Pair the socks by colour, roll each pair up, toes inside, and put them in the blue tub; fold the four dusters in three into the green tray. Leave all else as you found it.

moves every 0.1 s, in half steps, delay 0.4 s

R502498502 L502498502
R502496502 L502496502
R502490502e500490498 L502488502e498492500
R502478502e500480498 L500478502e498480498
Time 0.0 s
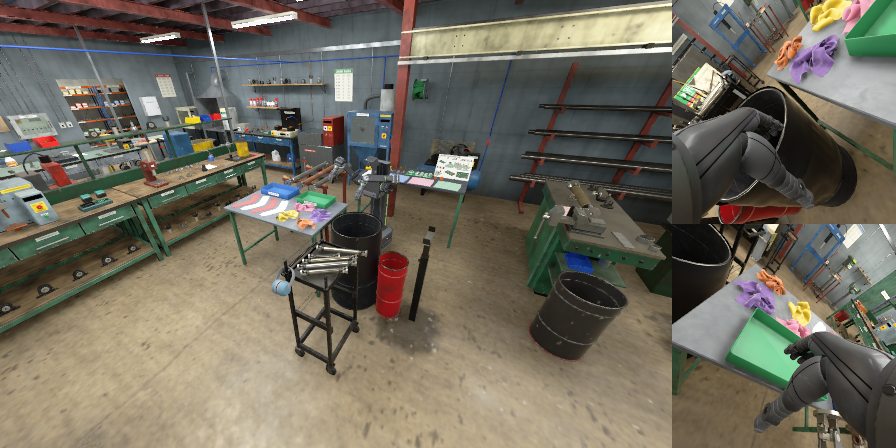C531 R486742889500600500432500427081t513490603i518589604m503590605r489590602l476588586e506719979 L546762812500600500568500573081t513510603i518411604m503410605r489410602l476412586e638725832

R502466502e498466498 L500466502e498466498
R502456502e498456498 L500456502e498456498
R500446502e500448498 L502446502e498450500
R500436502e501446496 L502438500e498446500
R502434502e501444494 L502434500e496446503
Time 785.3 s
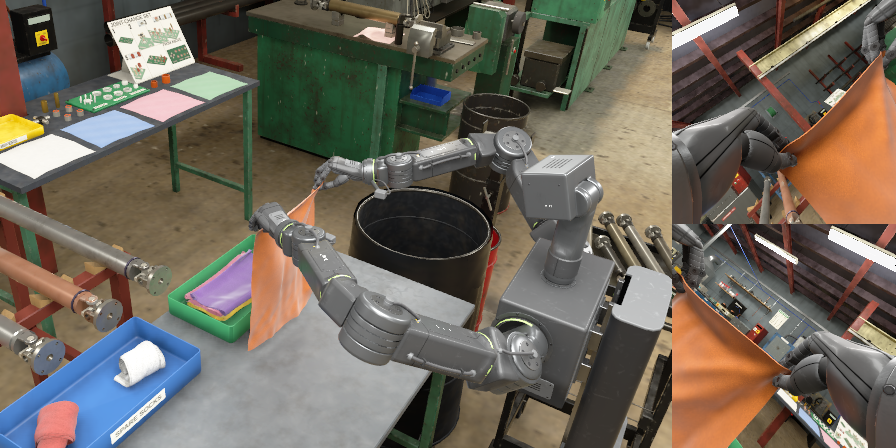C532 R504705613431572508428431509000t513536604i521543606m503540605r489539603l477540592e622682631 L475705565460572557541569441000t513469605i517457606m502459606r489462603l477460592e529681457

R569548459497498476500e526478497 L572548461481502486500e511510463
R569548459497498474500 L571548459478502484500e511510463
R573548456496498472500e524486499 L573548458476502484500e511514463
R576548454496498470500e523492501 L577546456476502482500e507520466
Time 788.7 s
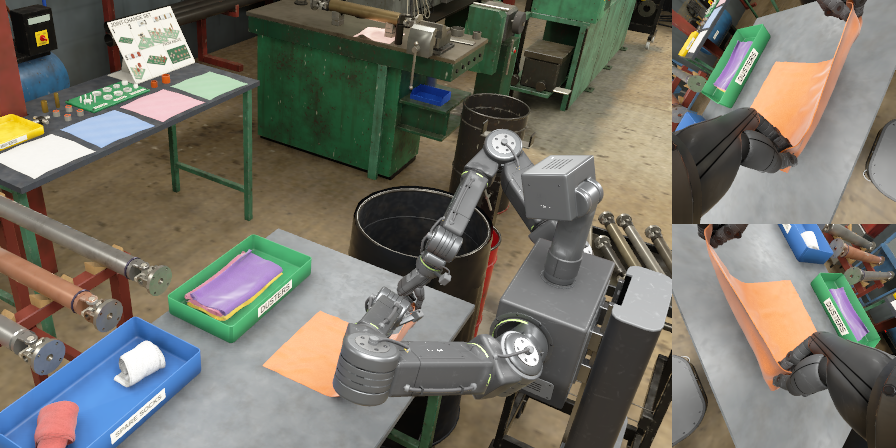C532 R567768576528596497404528508000t513536604i521544606m503541605r489539603l477540592e617683629 L538768527515596477553472420000t513469605i517456606m502459606r489462603l477460592e526695448

R447532529500500492500e475546505 L447532529493500497500
R442534534498500492500e474548503 L442534534493500497500
R444536536498500492500 L444538534493500495500
R448540533498500492500 L448540533493500495500
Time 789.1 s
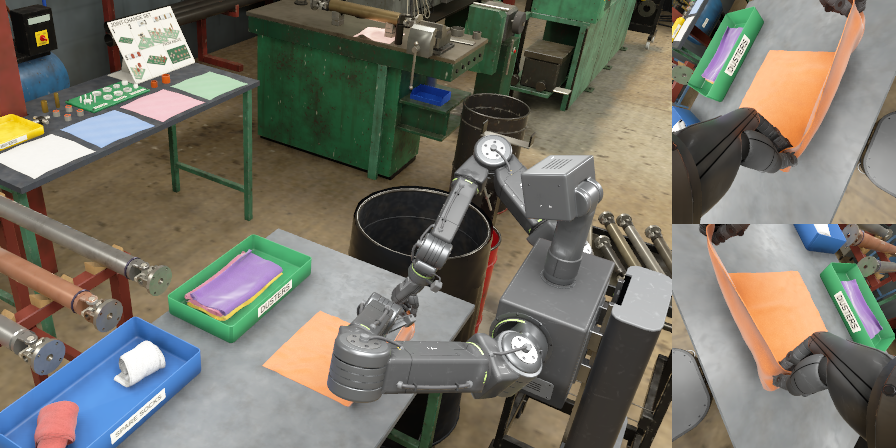C532 R564776577534594497406534507000t513537604i521544606m503541605r489539603l477540592e610688628 L535776528519594471552465422000t513468605i517456606m502459606r489462603l477460592e523700454

R451542530500500490500 L451540530493500495500
R453542528500500490500 L453540528493500495500
R457540527500500492500 L457538527493500495500
R460536525501500494500 L460536525493500497500
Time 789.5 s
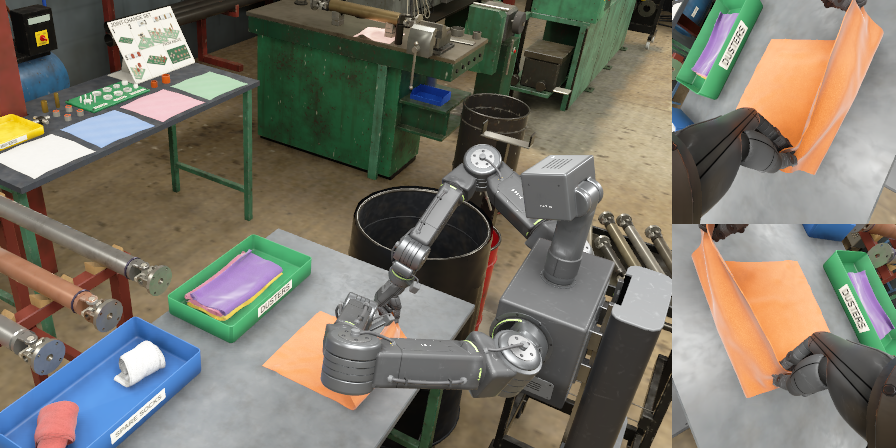C532 R555781581539592497408539507000t513537604i521544606m503541605r489539603l477540592e606694628 L526781533522592467551461423000t513468605i517456606m502459606r489462603l477460592e521702460

R466534523501500494500 L466532521493500497500
R471528518501500494500 L471528518
R482518512 L482518512496500499500
L491508506
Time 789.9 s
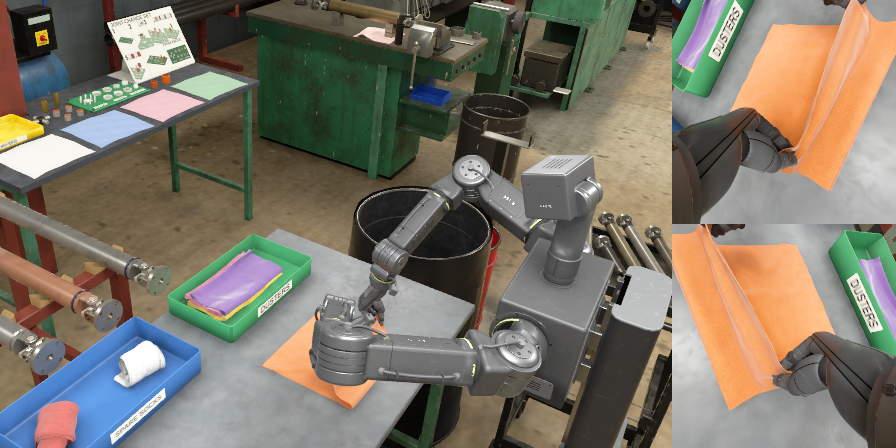C532 R546788586545589496411545507000t513537604i521544606m503541605r489539603l477540592e601701626 L518788538526589463549455426000t513468605i517456606m502459606r489462603l477460592e519706468

hold
hold
hold
R500500502m501495498 L502498498502502502500r500499500
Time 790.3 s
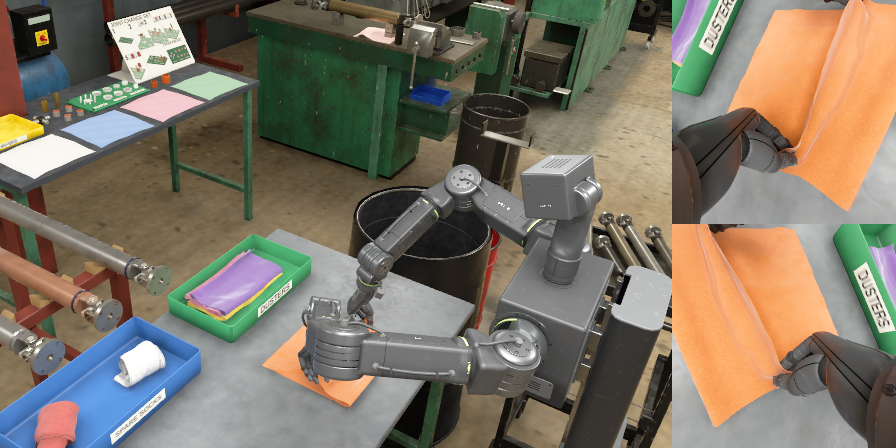C532 R541794590549587496413549507000t513537604i521544606m503541605r489539603l477540592e597707624 L512794542527587459548451427000t513468605i517456606m502459606r489462603l477460592e518710475

R500500502498502502500t501508496i497493497m500501499r500505500l499504501 L500496498t501487495i500506498m501501499r499494500l499495501
R500498502t500493500i498505500m500510500r499513501l498512501 L500496498502502502500t500502498i501493500m500490500r499485501l498487501
R498496502t499483500i497514499m500514500r500519500l500520500 L498496500502500502500t499512499i500489499m500483499r500481500l499478500
R497496505501500504500t500481501i498516499m500517500r500513500 L496496503503500504500t499515500i500485500m501485499r501487500l501482500
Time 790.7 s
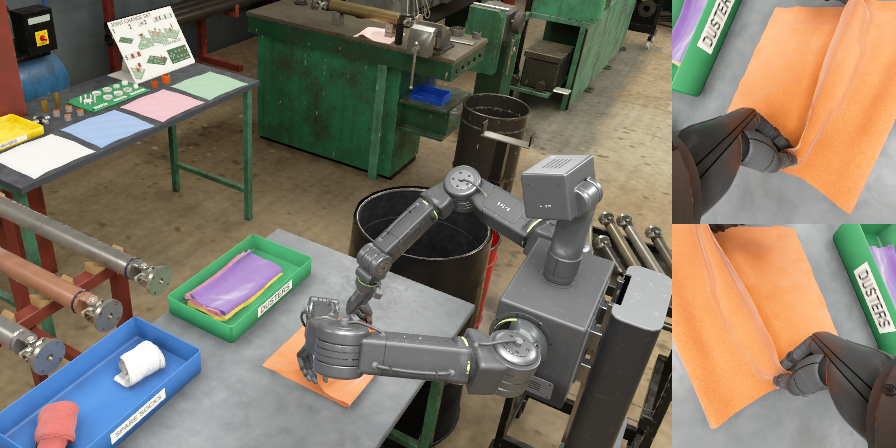C532 R541794590549587496413549507000t513537604i521544606m503541605r489539603l477540592e597707624 L512794542527587459548451427000t513468605i517456606m502459606r489462603l477460592e518710475

R493496506501500506500i498512499r501507499l501509499 L493494506505500503500i500487499m501489499r501493499l502491499
R491494506502500508500t500495500i499505500m500506500r501505499l501505499e500492498 L489494506507500505500t500505500i500493500r501495499l502497499
R489492506500500510500 L487492507509500506500i500498500m500498500r500496500
R489488508500500512500r500503500 L487490507509500506500
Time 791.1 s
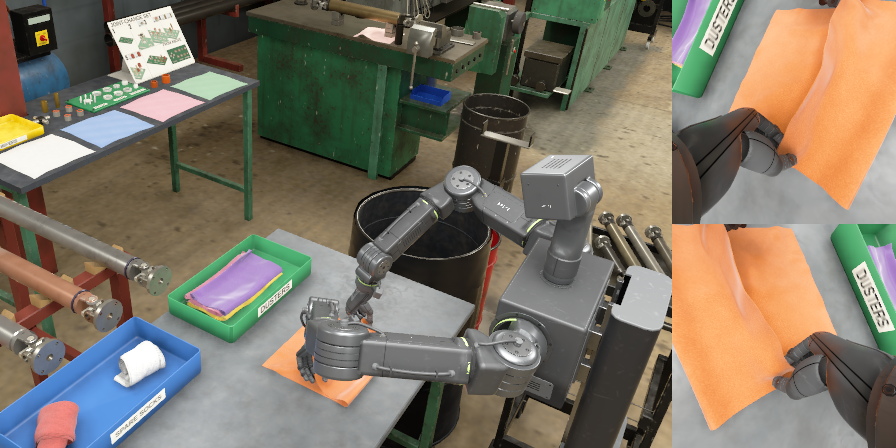C532 R540794590548588495413548507005t513531604i519549606m503549605r489550603l475551593e597707624 L512794542526588460548452426007t513470604i518452606m503451606r488449603l475448593e518710474

R487486509501500514500 L487486509512500508500
R489482508503500514500 L489482508512500508500
R491478506501500514500 L493478506512500508500e502488489
R497472505501500516500 L496472501512500508500
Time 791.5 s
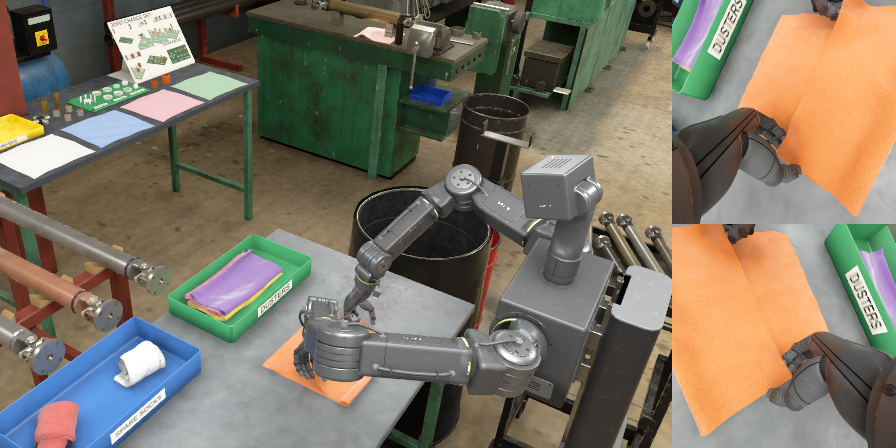C532 R538793591544589496411545507029t513519604i517561605m503560605r490559602l477562592e597706624 L510793543524590463549456425029t513482605i518439605m503440605r490440602l477438592e518710473

R502470502501500516500 L500468498512500510500
R510468498501500516500 L507468494514500509500
R517470492501500516500e526490517 L514470491514500509500
R527474484501504516500e531500522 L525476483514496509500
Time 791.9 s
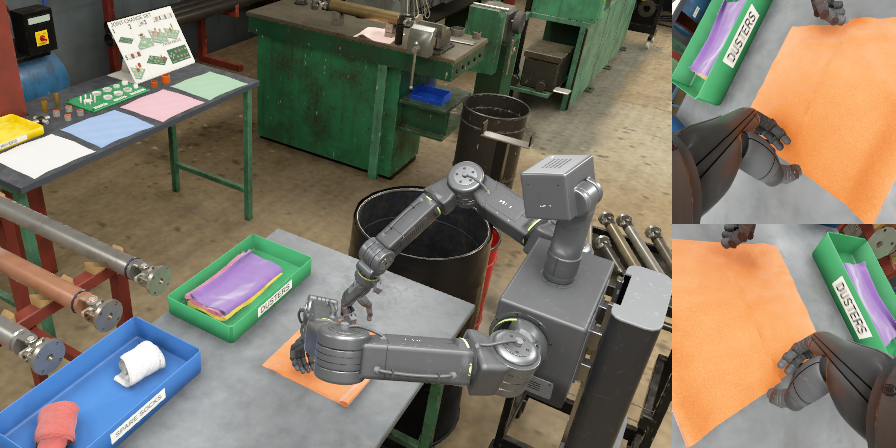C532 R536791593537593497408537508029t513519604i517561605m503560605r490560602l477562592e599704626 L507790544520593469551463422029t513482604i518440606m503440605r489439602l477438592e518709471

R536482478501508516500 L536482476514492509500
R547488472502512518500 L547488470515488511500
R552492467504514520500 L554492464517486511500
R558496466505516524500 L557496462517484513500
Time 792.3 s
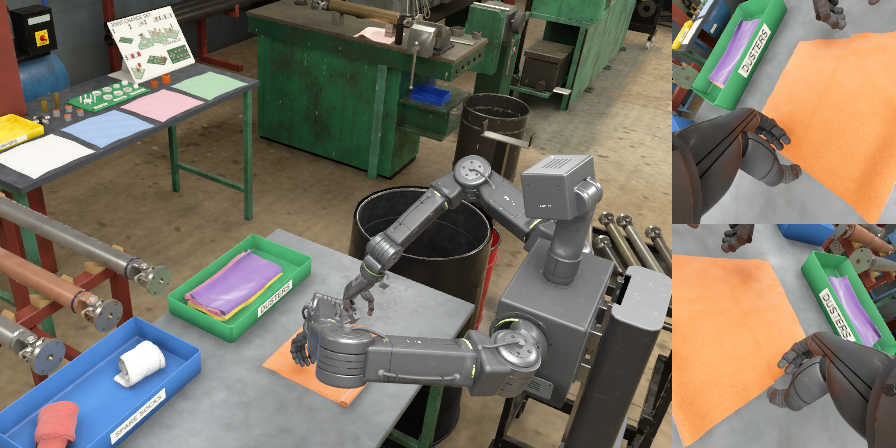C532 R537785593527596498404527508029t513519604i517561605m503560605r490560602l477562592e605701629 L508785544514597478553474419029t513482604i518440605m503440605r489439602l477438592e519706464

R560500465505516524500 L557500462519484514500e514520450
R558510466503514524500 L556510466517486515500e512526459
R555520468502512522500 L555520470517488515500
R547530472504510520500 L548528474515490513500
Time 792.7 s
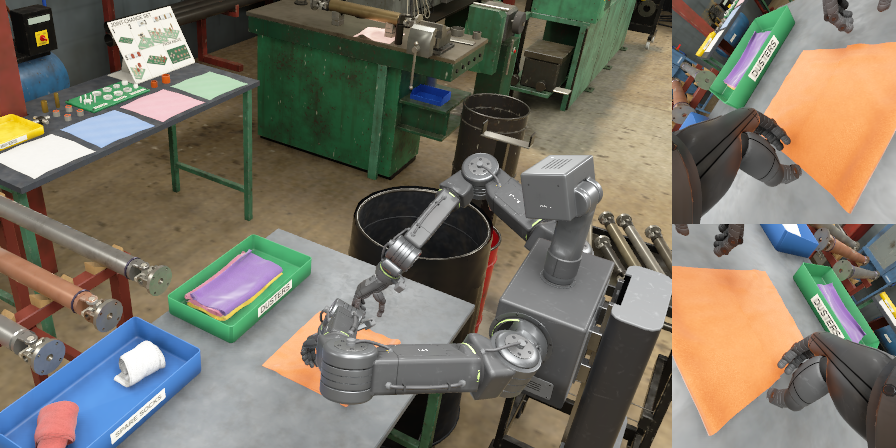C532 R543783589517598498403517514029t513519604i517561605m503560605r490560602l477562592e609701632 L514783540509599486559484421029t513482604i518440605m503440605r489439602l477438592e521707457

R538530478504510518500 L540528477515490511500
R525520485 L525520485
L514510491
hold
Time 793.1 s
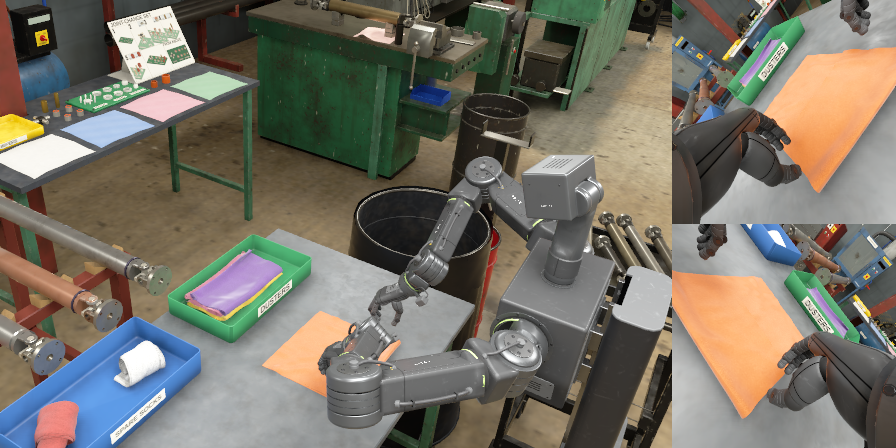C532 R552784583503600499403503523029t513519604i517560605m503560605r490560602l477562592e612706635 L523784534501600498567498425029t513482604i518440606m503440605r489439602l477438592e523712448

R504502499500500500500
hold
hold
hold
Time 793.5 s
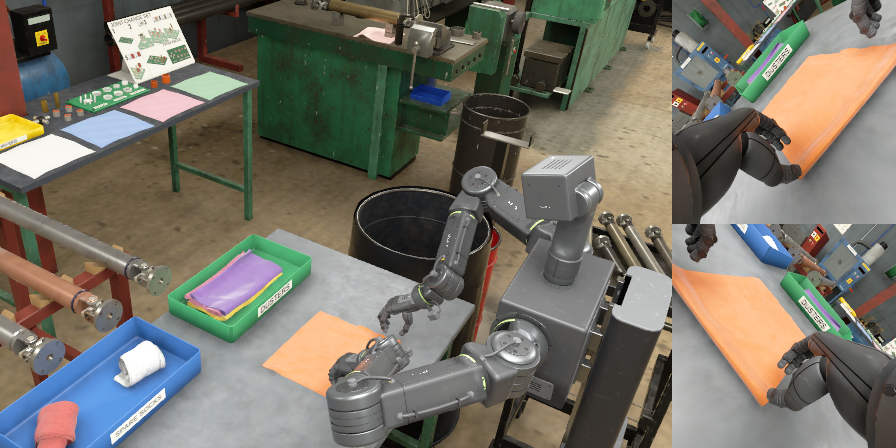C532 R557788580495600501404495527029t513519604i517560605m503560605r490560602l477562592e611712635 L528788531496600504570506429029t513482604i518440606m503440605r489439602l477438592e524717445

hold
L500500500
hold
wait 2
R503508495500500502500e491504494 L502510500500500502500
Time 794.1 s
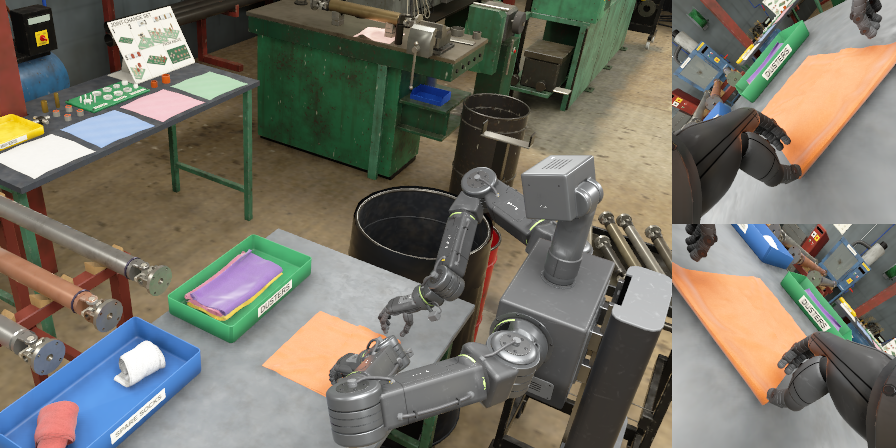C532 R557789580495600501404495527029t513519604i517560605m503560605r490560602l477562592e611713635 L528788531496600504570506429029t513482604i518440605m503440605r489439602l477438592e524717445

R504518491 L504520497
R506526491501500504500 L504528497502500502500
R507530493 L502530498502500502500
R505532497 L502530500
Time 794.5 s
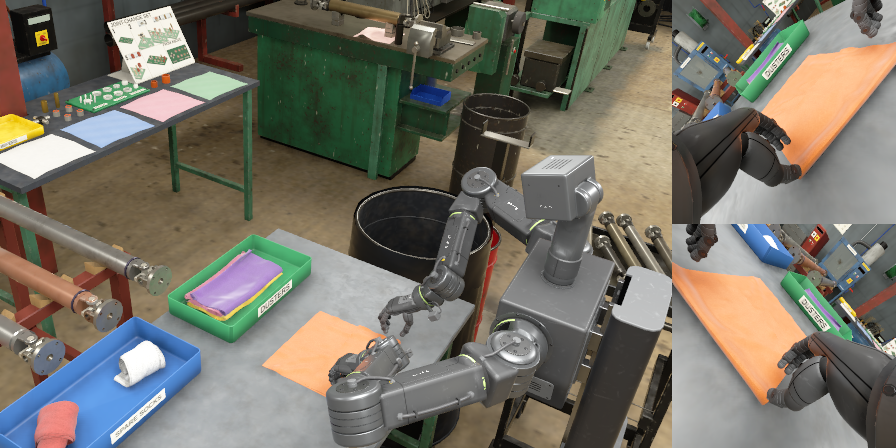C532 R557789580495600501404495527029t513519604i517560605m503560605r490560602l477562592e611713635 L528789531496600504570506429029t513482604i518440605m503440605r489439602l477438592e524718445

R504530497 L504528499
R504520499 L504520499
R504510499
hold
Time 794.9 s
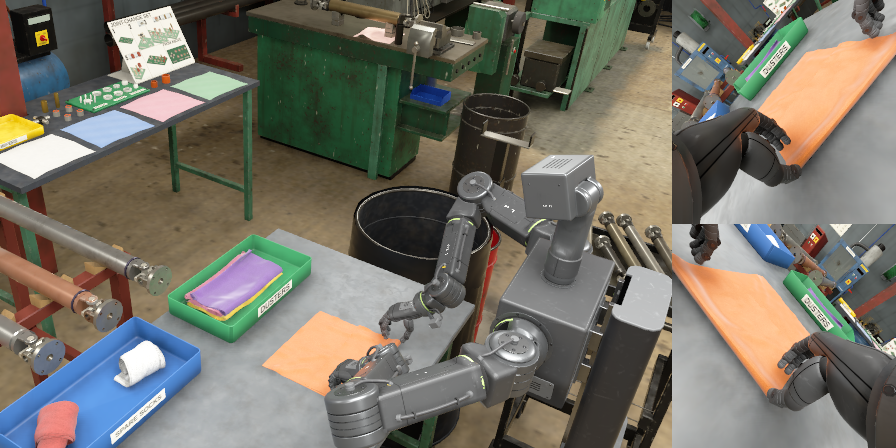C532 R558793579493600501404493527029t513519604i517560605m503560605r490560602l477562592e609716634 L528793531495600505570507429029t513482604i518440605m503440605r489439602l477438592e524720446

L502500500
hold
hold
hold
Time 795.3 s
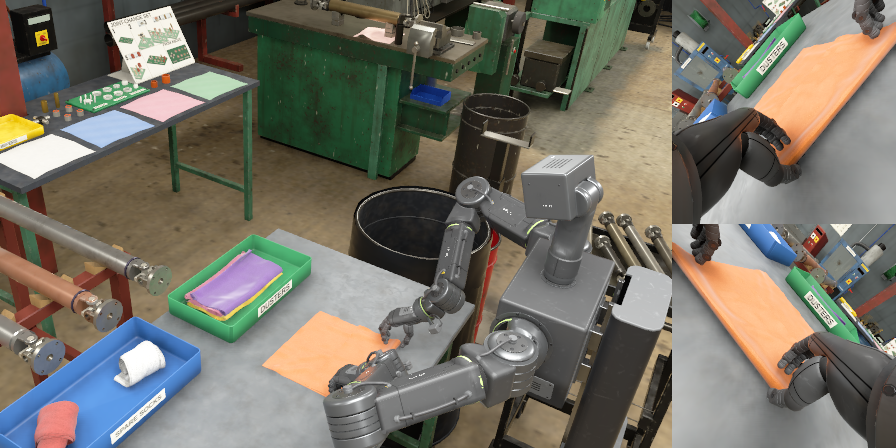C532 R558797578493600501404493527029t513519604i517560605m503560605r490560602l477562592e609719634 L528797531495600505570507429029t513482604i518440605m503440605r489439602l477438592e524722447

R500498500
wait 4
R502502500 L502500500
L502502500
L502504500
R502500500
R502502500 L502504500
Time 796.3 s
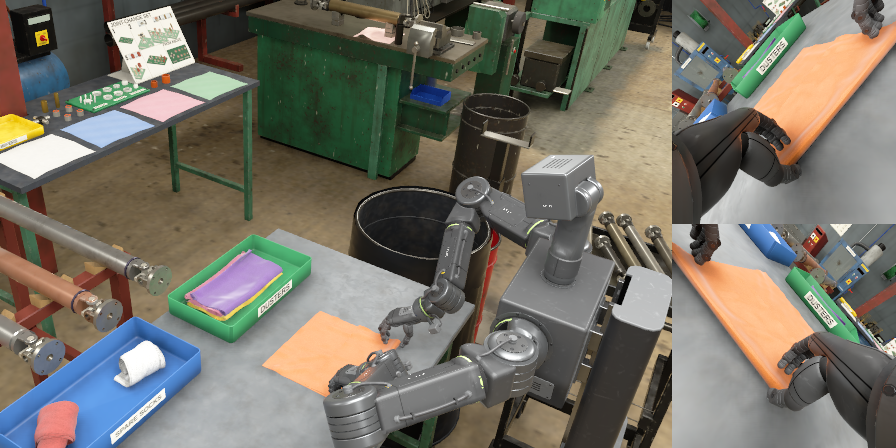C532 R558797578493600501404493527029t513519604i517560605m503560605r490560602l477562592e609719634 L528797531495600505570507429029t513482604i518440605m503440605r489439602l477438592e524722447

hold
L502502500
hold
hold
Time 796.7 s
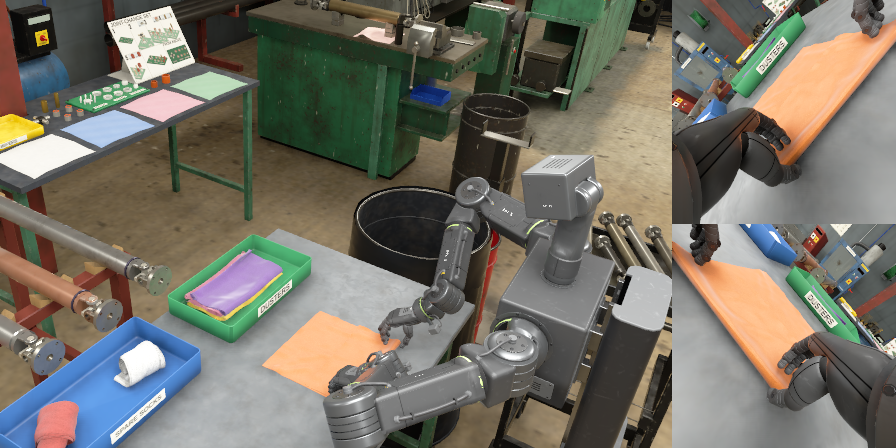C532 R558797578493600501404493527029t513519604i517560605m503560605r490560602l477562592e609719634 L528797531495600505570507429029t513482604i518440605m503440605r489439602l477438592e524723447

R502500500 L502500500
R502502500 L502502500
hold
R502502500
L502500500
hold
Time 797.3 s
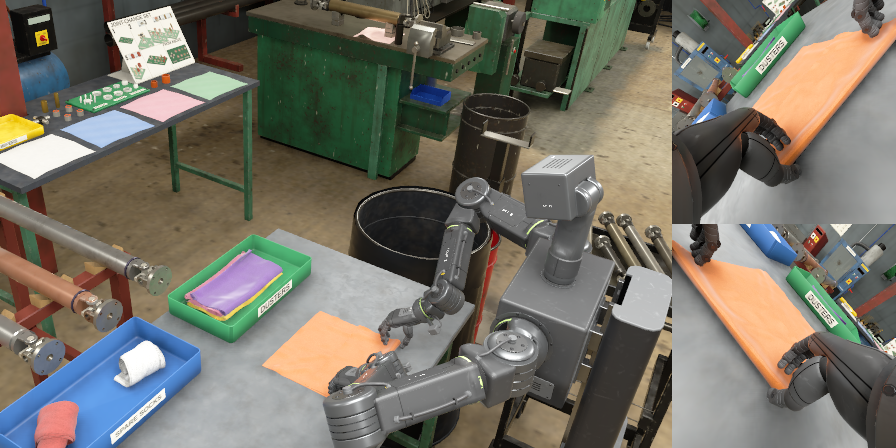C532 R558797578493600501404493527029t513519604i517560605m503560605r490560602l477562592e609720634 L528798531495600505570507429029t513482604i518440605m503440605r489439602l477438592e524723447

hold
R502500500 L502500502
R502502500 L502502502
L502504500
L500506500
hold
R500500500 L500506500
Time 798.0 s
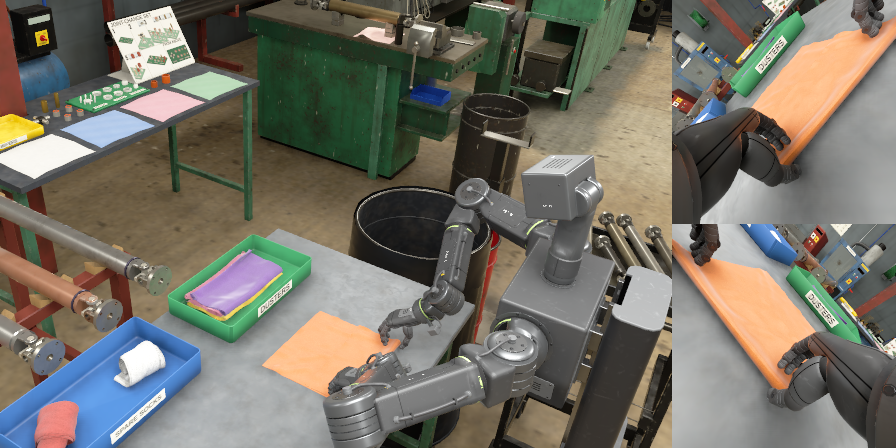C532 R558798578493600501404493527029t513519604i517560605m503560605r490560602l477562592e609720634 L528798531495600505570507429029t513482604i518440605m503440605r489439602l477438592e524723447

hold
hold
hold
R502500500 Lt501499500
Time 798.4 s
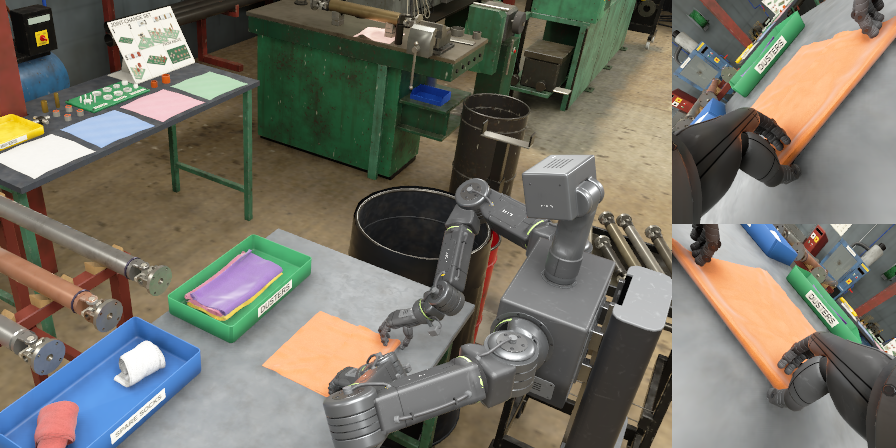C532 R558798578493600501404493527029t513519604i517560605m503560605r490560602l477562592e609720634 L528799531495600505570507428029t512482604i518440605m503440605r489439602l477438592e524724447

hold
R502502500 L500504500t501499501
R500502500 L500502500
R500502500
hold
Lt501499500
hold
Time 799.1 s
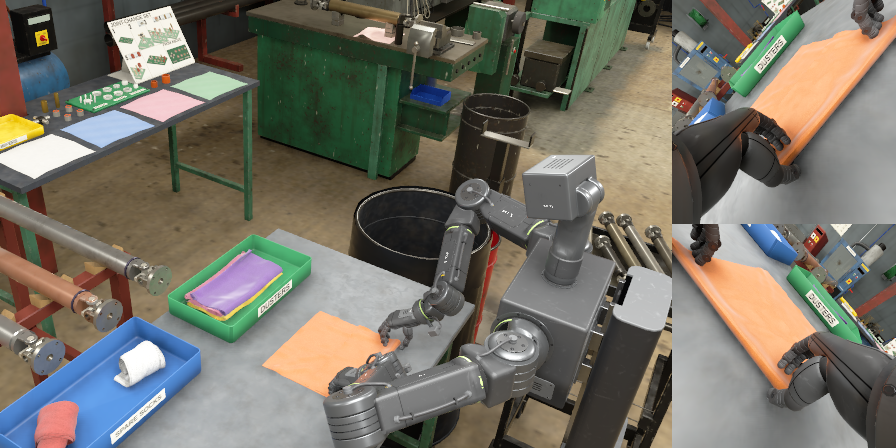C532 R558798578493600501404493527029t513519604i517560605m503560605r490560602l477562592e609721634 L528799531495600505570507428029t512482604i518440605m503440605r489439602l477438592e524723447

Rt500500501
hold
Rt500502500i500497500m500498500r500497500l500497500 Lt500495499i500504500m500502500r500504500l500502500
Rt500506500i500494500m500495500r500495500l500495500 Lt500493500i500506500m500505501r500506500l500505500
Rr500495500l500495500 Li500506500m500505500r500506500
Rt500506500i500494500m500495500r500495500l500495500 Li500506500m500505500r500506500l500505500
Rt500505500i500494500m500495500r500495500l500495500 L500504500t500493500i500506500m500506500r500506500l500505500
Rt500506500i500494500m500495500r500495500l500495500 Lt500492499i500506500m500505500r500506500l500505500
Rt500506500i500494500m500495500r500495500l500495500 Lt500492499i500506500m500506500r500506500l500505500
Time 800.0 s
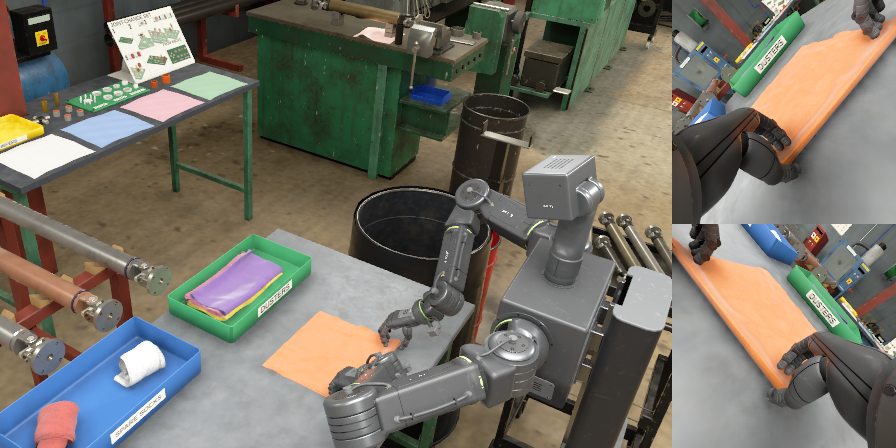C532 R558798578493600501404493527026t512519605i517558606m503558605r490558602l477560592e609721634 L528799531495600505570507428025t512480605i518443606m503442605r489443602l477440592e524723447

Rt500506500i500494500m500495500r500495500l500495500 Lt500492499i500506499m500506499r500506500l500505500
R500502500t500506500i500494500m500495500r500495500l500495500 Li500507500m500506500r500506500l500505500
Rt500507499i500493499m500495500r500495500l501495500 Lt500494500i500506500m500506500r500506499l500505500
R502504500t500508499i500493498m500494500r500495500l501495500 Lt500493500i500505499m500505500r500506499l500505500
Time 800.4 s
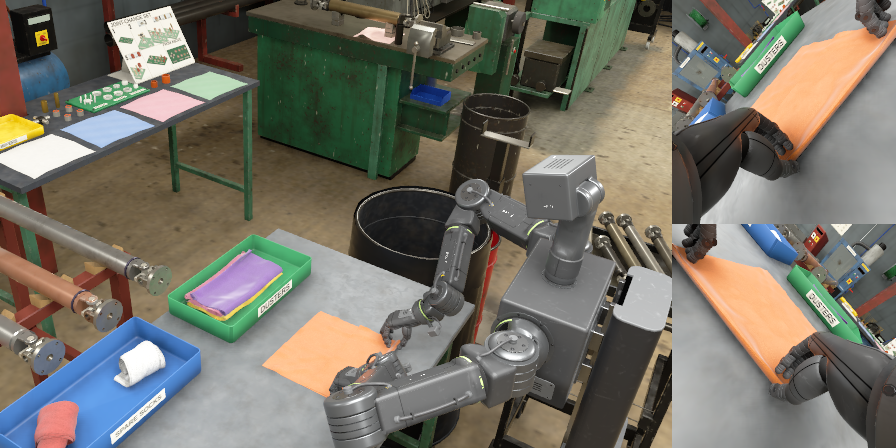C532 R558799578493600501404493527013t512526605i517550606m503552605r490552602l476553592e609721634 L528798531495600505570507428013t512475605i518450606m503449606r489450603l477446592e524723447

Rt500508499i500494498m500494499r500495500l500495500 Lt500492499i500506498m500501499l500505500
R502504502502500500500t500506498i500497499m500498499r500494500l500494500 Lt500492498m500504499l500506500
R502504502t501513496i499493498m501495498 Lt501485495i499508497m500506498
Rt502519493i499489496m501493497 Lt501479492i498511496m501507498
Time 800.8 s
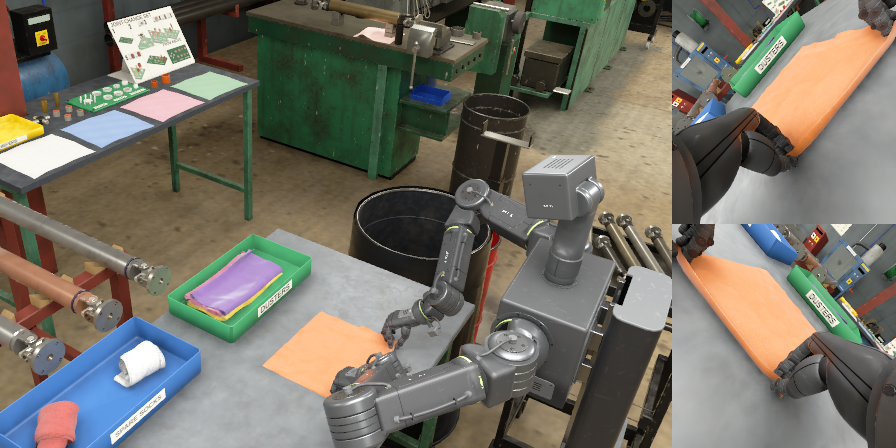C532 R557798578493600501404493527002t513530606i517543606m503547606r490545602l477546592e609721634 L528798531495600505569507428002t513470606i518456606m503455606r489458602l477453592e524724447

Rt502522492i499487495m501492497 Lt502477491i498512495m501506497
hold
hold
Rt501522491i494491496
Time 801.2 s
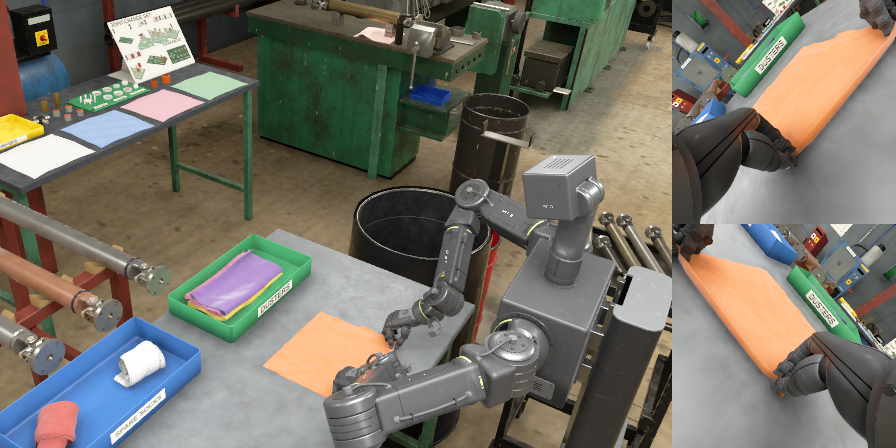C532 R557798578493600502404493527000t513531606i518542606m503546606r489538603l477540592e608721633 L528798531495600505570507428000t513469606i518458605m503457606r489461602l476459592e524724447

hold
hold
Ri496488495
hold
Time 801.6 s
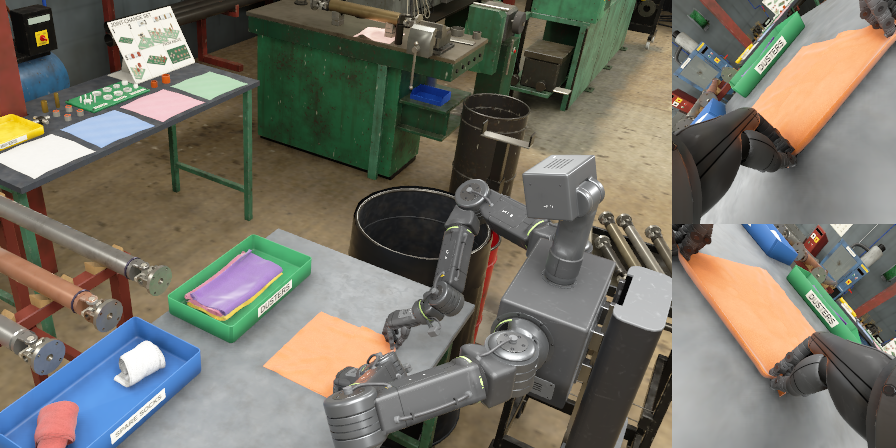C532 R557798578493600502404493527000t514531606i523541605m504545606r490538602l477540592e608721633 L528799531495600505570507428000t512469606i517457606m504458605r489461602l477460592e524724447

hold
hold
hold
hold
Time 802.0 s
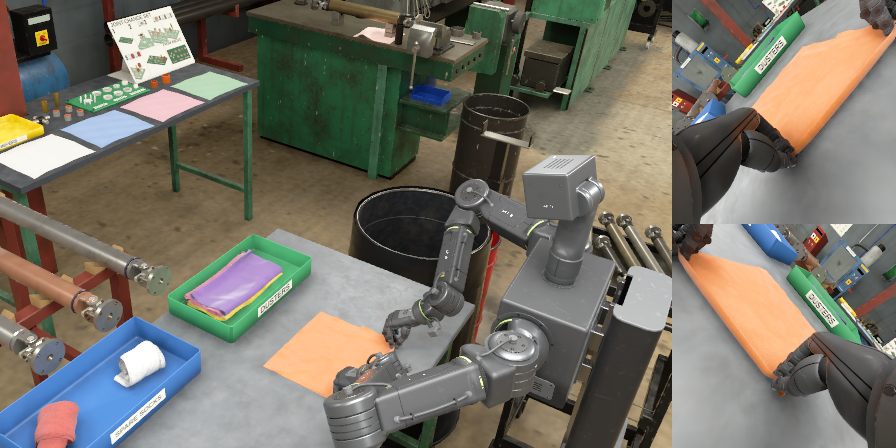C532 R557798578493600502404493527000t512532605i516543606m503545606r490538602l477540592e608721633 L528799531495600505570507428000t512469606i517457606m504458605r489461602l477460592e524724447

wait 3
R500492500 L498494500
R498480502 L496480501500500502500
R495466503498500502500 L495466503
R493458504 L495458503503500504500
R491452506501500504500 L493454506
R487452509501500504500e509462506 L489452506503500504500
R484450511501500506500 L486450509503500504500
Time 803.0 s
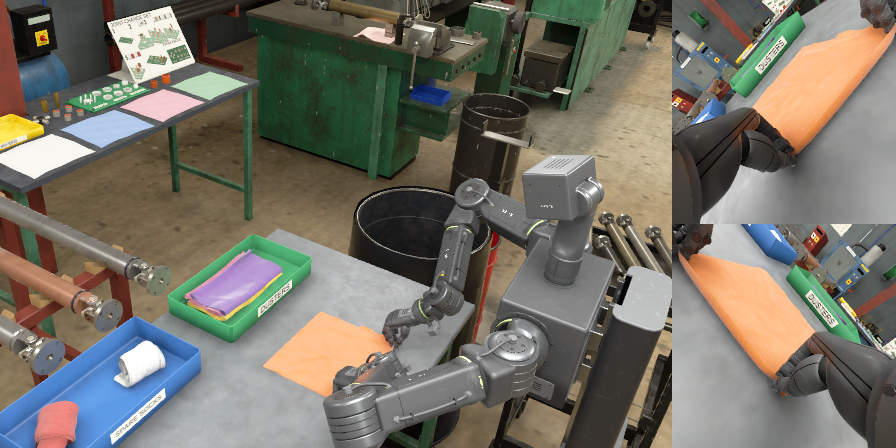C532 R557797579493600502404493527000t511532605i514543605m504545606r490538602l477540592e608720634 L528798531495600505570507429000t512469606i517457606m504458605r489461602l477460592e524723447

R482450512501500506500 L484450511505500503500e499474496
R479450515501500506500 L480450512505500503500
R479454515501500506500 L479452515505500505500
R475458515501500506500 L477458515
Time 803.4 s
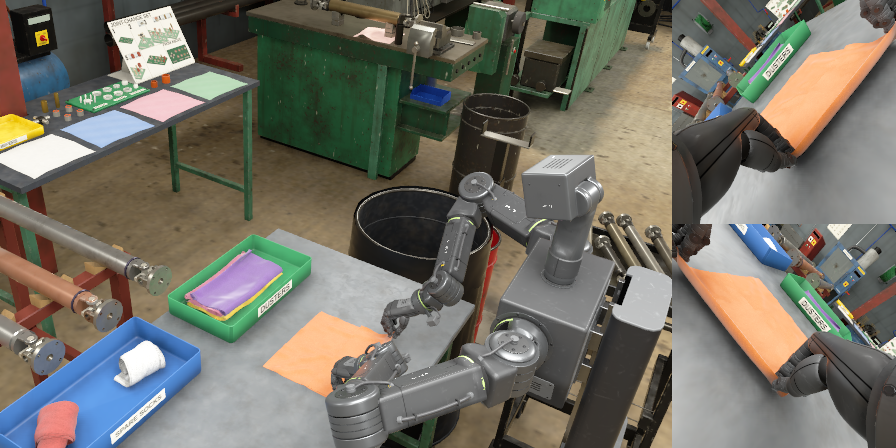C532 R555790580492600502404491527000t511532605i514543605m504545606r490538602l477540592e610715635 L526790532493600506569509429000t512468606i517457606m504458605r489461602l477460592e525720445

R477462515503500505500 L479462515503500504500
R477466515 L478466513503500504500
R480472514501500504500 L482470512503500504500
R486480509 L487480507
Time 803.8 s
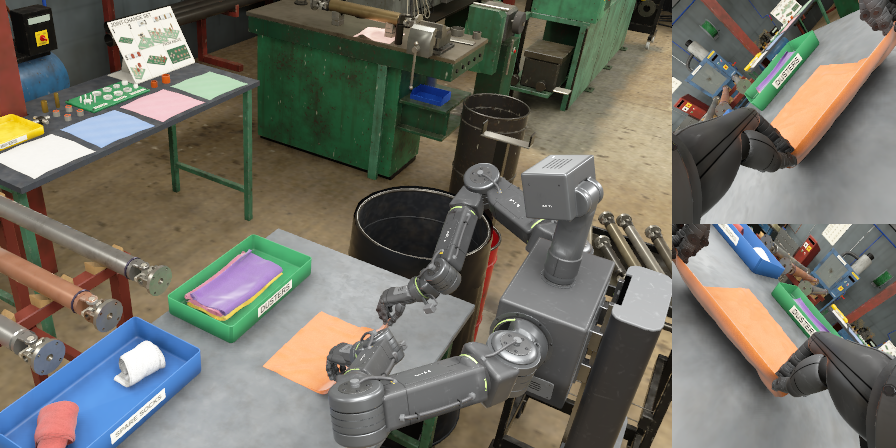C532 R551782582488599503404488527000t511532605i514543605m504545606r490538602l477540592e612709635 L522782534491599509569512429000t512468606i517457606m504458605r489461602l477460592e525716444

hold
hold
hold
hold
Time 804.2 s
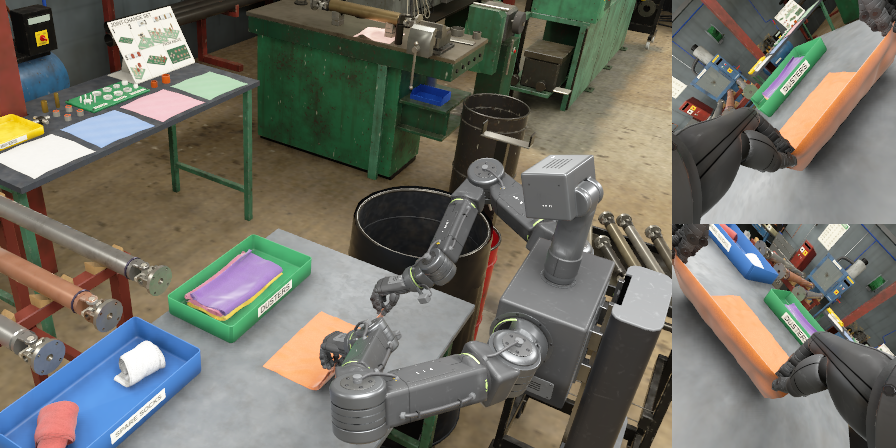C532 R547776585486599504405485527000t511532605i514543605m504545606r490538602l477540592e614706636 L518776537489599510569515429000t512468606i517457606m504458605r489461602l477460592e525713444

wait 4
R500496500 L500496502
R491484508500500502500e502486498 L491484508502500502500
R480470514503500505500e504478497 L480470514505500503500
R472456522504500507500e510470500 L472456522505500505500
R468450525504500507500 L466448525505500505500
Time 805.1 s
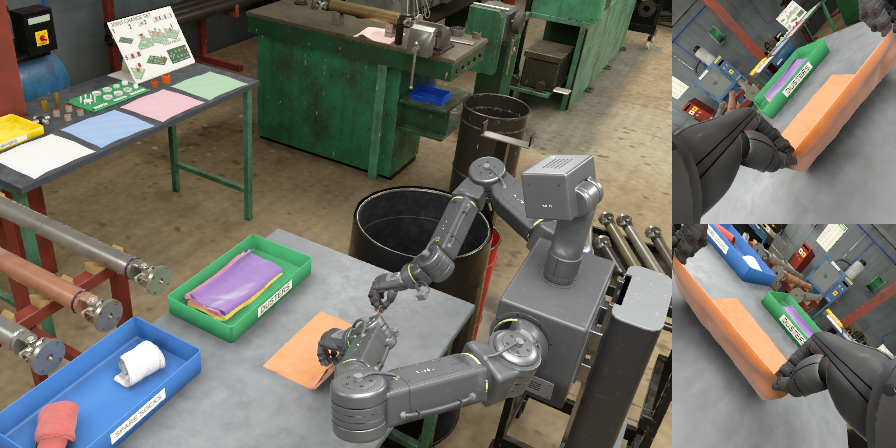C532 R546774585485599504405485527000t511532605i514543605m504545606r490538602l477540592e614705636 L517775537489599511569516429000t512468606i517457606m504458605r489461602l477460592e525713444

R465442530502500508500 L465442530506500507500e495468517
R464438532502500508500 L464436532507500507500
R464432536504500509500 L464432536507500507500
R465428538504500511500 L465428538507498507500
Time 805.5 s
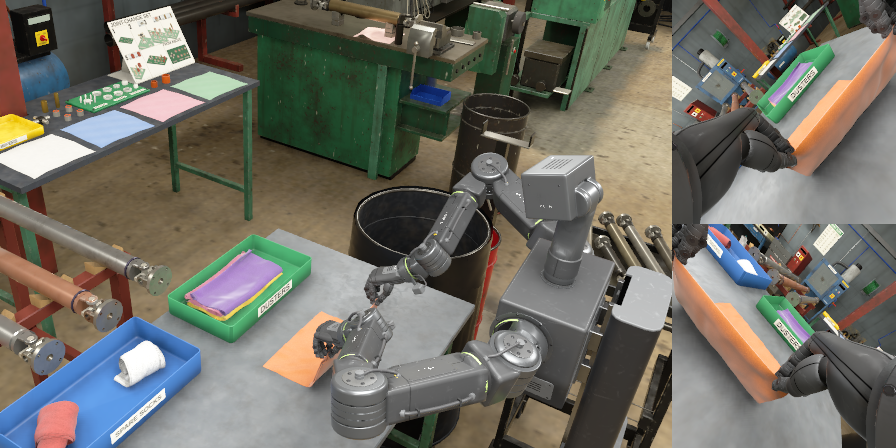C532 R542769588482598505405482527000t511532605i514543605m504545606r490538602l477540592e615702635 L514770540487598513569518430000t512468606i517457606m504458605r489461602l477460592e525711445

R469424539504500511500 L467424539508500509500
R469420539502500512500e522468498 L469420539508500509500
R474418540503500514500 L474418540510500510500
R476418542505500515500 L475416540510500510500e499464525
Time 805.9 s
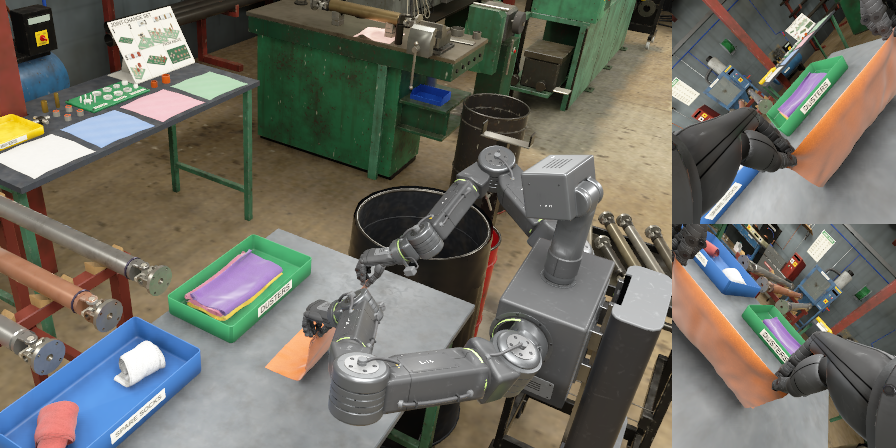C532 R535759593478597506406477526000t511532605i514543605m504545606r490538602l477540592e618697636 L507759546484597517568523430000t512468606i517457606m504458605r489461602l477460592e524706447

R481416545505500515500 L480416543513500512500
R483416546505500515500 L483416544513500512500
R487418548503502516500 L487418548513500512500
R491420547503500516500e531484502 L491420547510500510500
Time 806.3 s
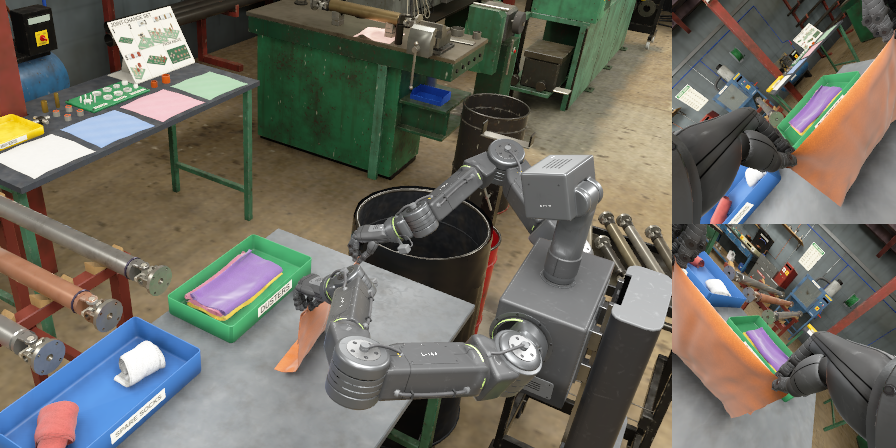C532 R529744601470595509408469526000t511532605i514543605m504545606r490538602l477540592e623691636 L501744554479595522567531432000t512468606i517457606m504458605r489461602l477460592e524699452

R495422546505500515500 L493422546510500510500
R497426546505500513500 L497426544510500510500
R501430543505500513500 L500430541510500510500e503470536
R502434540502500512500 L502434538510500508500
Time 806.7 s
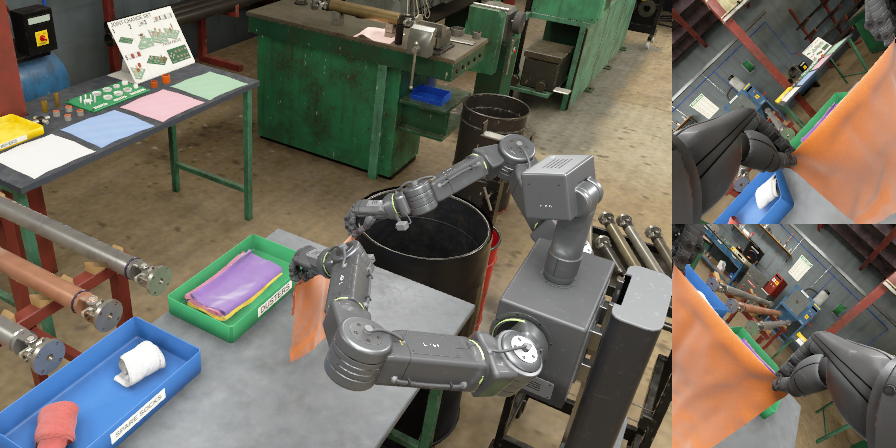C532 R526731609463592511411461525000t511532605i514543605m504545606r490538602l477540592e627689636 L498731561473592528565539434000t512468606i517457606m504458605r489461602l477460592e523695456

R506440538502500510500 L503440536508500509500
R504448532502500510500 L504448532507500507500
R504466520 L506466519
R502482510 L504482509
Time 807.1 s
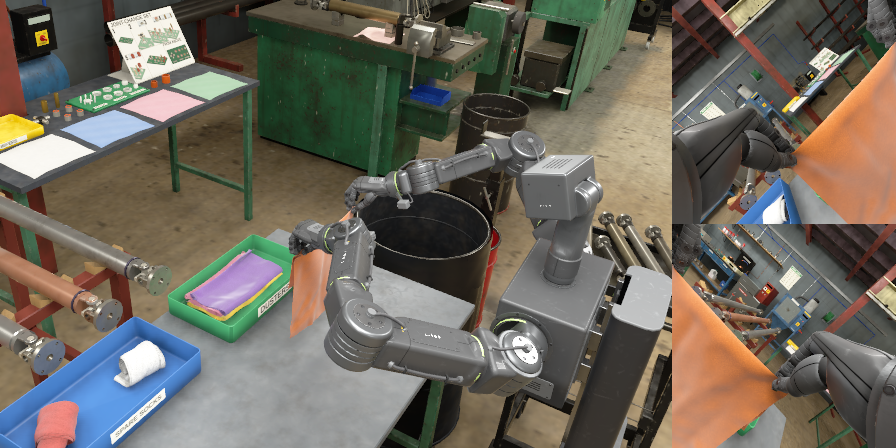C532 R525719617456589513414454524000t511532605i514543605m504545606r490538602l477540592e633687637 L497719569468589533562545436000t512468606i517457606m504458605r489461602l477460592e524691463

hold
L502498498500500502500
hold
hold
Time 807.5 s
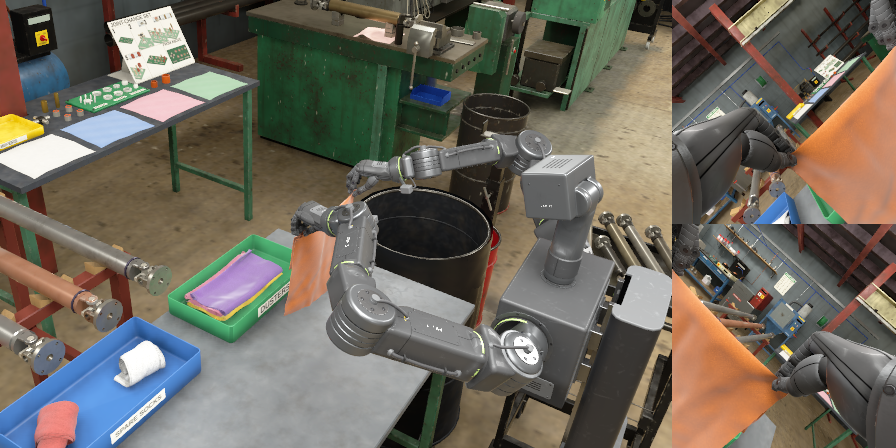C532 R525711622452586513417450523000t511532605i514542605m504545606r490538602l477540592e637686637 L497711574466587536561550438000t512468606i517457606m504458605r489461602l477460592e524687467

L502498498
hold
R503498495
hold
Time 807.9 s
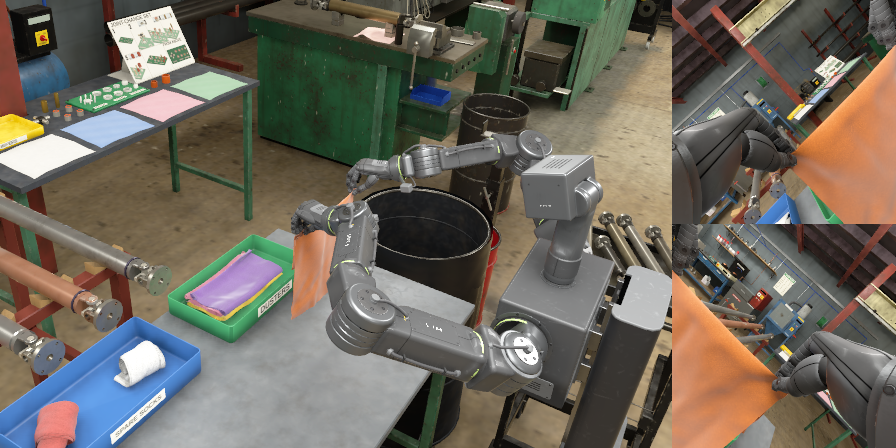C532 R525710622451586514417450523000t511532605i514542605m504545606r490538602l477540592e637686637 L497710574465587536560550438000t512468606i517457606m504458605r489461602l477460592e524687468

hold
hold
hold
B502500500
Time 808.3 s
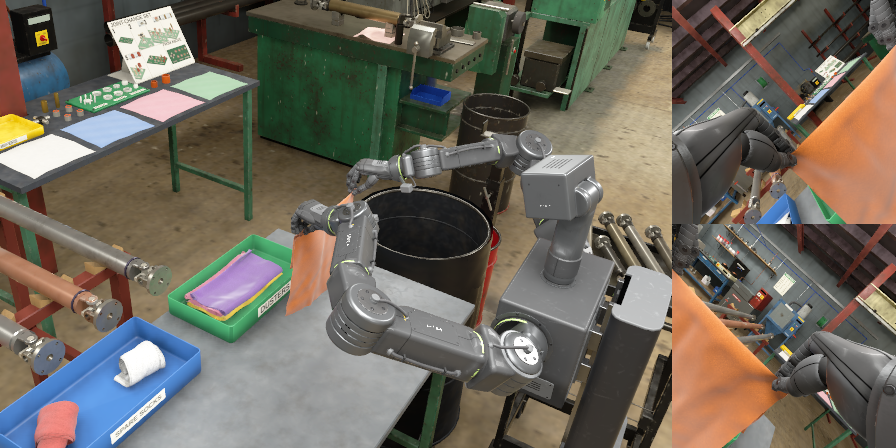C532 R525710622451586514417450523000t511532605i514542605m504545606r490538602l477540592e637686637 L497710574465586536560550438000t512468606i517457606m504458605r489461602l477460592e524687468

B509501500
B519502500
B530503500
B539504500
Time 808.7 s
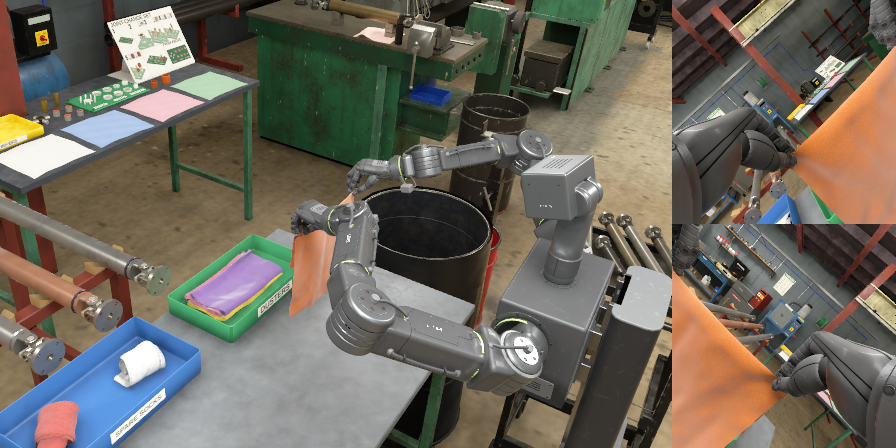C532 R525710622451586514417450523000t511532605i514542605m504545606r490538602l477540592e637686637 L497710574465586536560550438000t512468606i517457606m504458605r489461602l477460592e524687468

B546504500
B550505500
B552505500
B551505500
